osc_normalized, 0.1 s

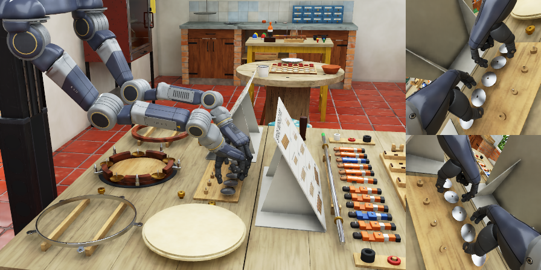R 654 -82 41, 1 1 -100, 82 58 1, 57, tips 15 11 124, 24 83 126, 7 83 126, -10 40 66, -21 39 60. L 654 38 41, 1 -1 -100, -87 49 -1, 57, tips 15 -11 124, 24 -83 125, 6 -83 125, -10 -40 66, -21 -39 59. Base. Camera 829 -1405 654, -19 93 -33, 98 19 -1

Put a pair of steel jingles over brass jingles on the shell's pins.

[0.003, 0.001, -0.027, 0.000, 0.000, 0.000, -0.20, 0.000, 0.000, 0.000, 0.000, 0.000, 0.000, 0.000, 0.000, 0.000, 0.000, 0.000, 0.000, 0.000, 0.000, 0.000, -0.002, -0.002, -0.029, 0.000, 0.000, 0.000, -0.19, 0.000, 0.000, 0.000, 0.000, 0.000, 0.000, 0.000, 0.000, 0.000, 0.000, 0.000, 0.000, 0.000, 0.000, 0.000, 0.000, 0.000, 0.000]
